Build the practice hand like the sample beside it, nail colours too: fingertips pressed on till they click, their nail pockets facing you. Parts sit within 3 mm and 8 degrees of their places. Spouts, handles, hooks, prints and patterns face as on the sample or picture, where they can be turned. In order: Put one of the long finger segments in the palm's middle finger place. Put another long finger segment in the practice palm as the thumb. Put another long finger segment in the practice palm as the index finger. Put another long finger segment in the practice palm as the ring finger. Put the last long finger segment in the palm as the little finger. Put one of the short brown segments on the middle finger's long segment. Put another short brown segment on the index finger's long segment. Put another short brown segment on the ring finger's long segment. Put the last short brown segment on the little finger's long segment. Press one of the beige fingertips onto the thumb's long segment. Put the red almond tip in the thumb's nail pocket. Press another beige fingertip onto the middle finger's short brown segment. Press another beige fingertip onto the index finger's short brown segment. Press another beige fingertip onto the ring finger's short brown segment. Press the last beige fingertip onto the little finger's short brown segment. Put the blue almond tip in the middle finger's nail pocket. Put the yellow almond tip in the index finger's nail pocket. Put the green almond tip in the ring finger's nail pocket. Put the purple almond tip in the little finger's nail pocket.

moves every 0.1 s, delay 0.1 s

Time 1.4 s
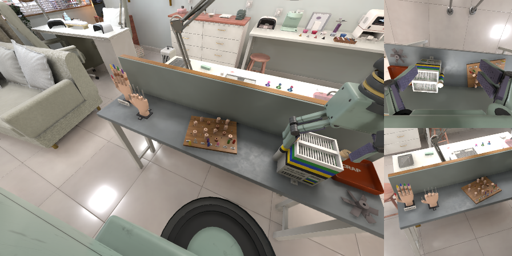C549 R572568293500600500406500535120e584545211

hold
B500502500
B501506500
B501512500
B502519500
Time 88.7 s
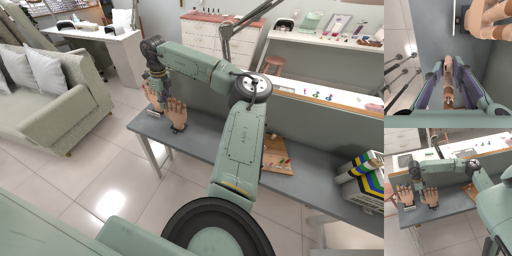C549 R468607382500600500543500590025e540558329

hold
R500484500
R500467500
R500449500
R502444498
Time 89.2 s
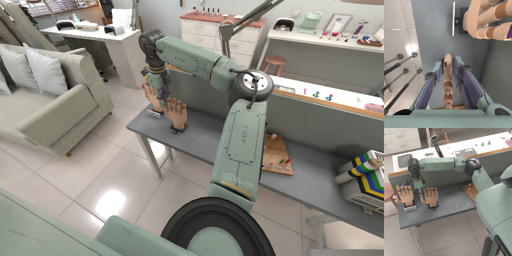C549 R468601382500600500543500590025e539554328

R515455493
R531475486500500500486
R547498479
R557510474
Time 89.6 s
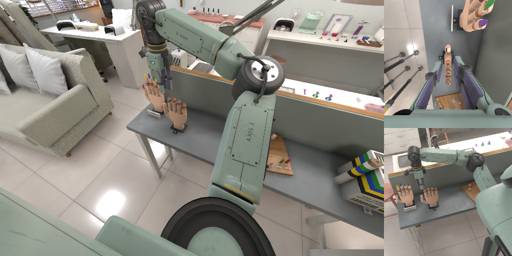C549 R476583378500600500543500590023e547546322

R561517473
R561519472499499500500e554516465
R562520472e551513459
R563519472e547503451
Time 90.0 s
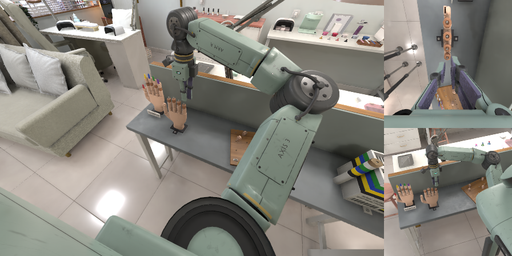C549 R497588369500600501543500590011e564550311

R562519472499499499500e542503449
R560519472
R560519473499499500500
R561518472500499500500e529509444
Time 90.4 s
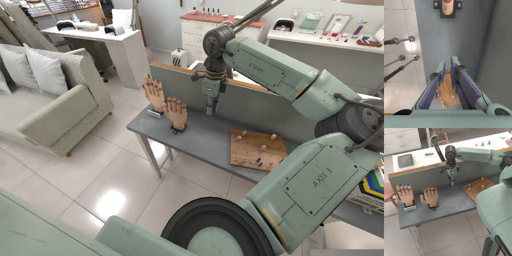C549 R523596357500600500541500591011e583553291

R560518472500499500500e522501443
R560518472499499499500
R561518473
R560519473499499500500
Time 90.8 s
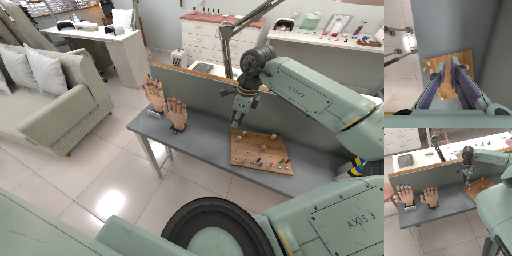C549 R551605344500600500540500592011e595558263

R561519472500499500500
R559518473500499499500
R560518473500499499500
R560518472
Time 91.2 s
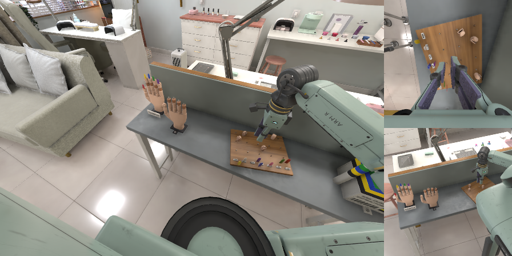C549 R577613333500600500539500592011e597566243

R558519473
R551519477499499499500
R537519484
R523517490
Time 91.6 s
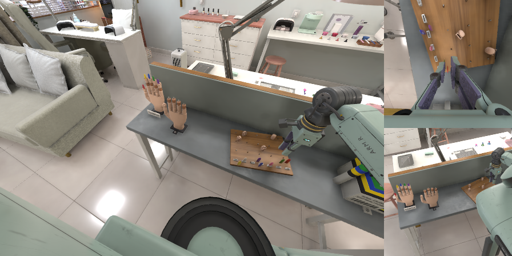C549 R599621322500600500537500593011e597571232

R510510496
R502503499
hold
hold
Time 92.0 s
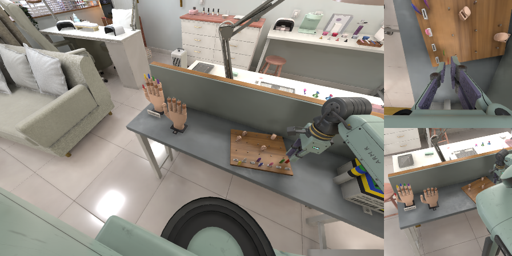C549 R603624320500600500537500593011e596572231

R500505501500503500500
R500509501500505500500
R500512500
R499511500
